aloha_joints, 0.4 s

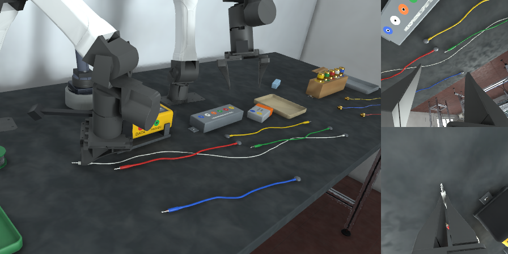R joints 33 26 96 65 78 -34, 312 -123 21, -22 11 -97, -88 40 25, 6. L joints 5 -15 112 63 93 -41, 320 314 151, 35 2 -94, 66 70 27, 75. Camera 915 -373 448, -67 59 -45, 59 79 15
[0.095, -0.255, 1.949, 1.091, 1.628, -0.708, 1.00, 0.570, 0.459, 1.682, 1.129, 1.354, -0.585, 0.07]

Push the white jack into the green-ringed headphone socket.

[0.095, -0.255, 1.949, 1.091, 1.628, -0.708, 1.00, 0.599, 0.506, 1.391, 1.273, 1.242, -0.747, 0.00]
